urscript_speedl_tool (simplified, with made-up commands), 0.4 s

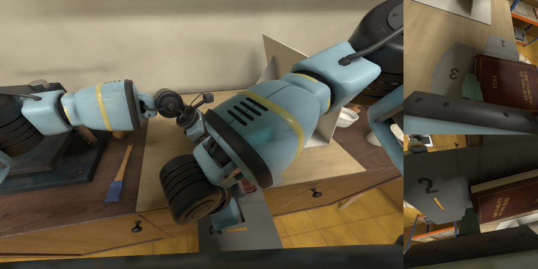R 88 366 111, 51 84 19, -23 -8 97, 0. L 49 365 304, 67 74 0, 9 -9 -99, 0. Base. Head -2 48. Camera 412, 0 74 67, 100 0 0

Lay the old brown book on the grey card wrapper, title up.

right: speedl(in_tool([0.028, -0.008, 0.017, 0.06, -0.02, 0.12]), a=5)
right: rq_move(255)
left: speedl(in_tool([-0.010, 0.003, 0.032, -0.11, -0.01, 0.11]), a=5)
left: rq_move(254)
set_base([0.000, 0.000, 0.000])
set_head([0.00, 0.00])
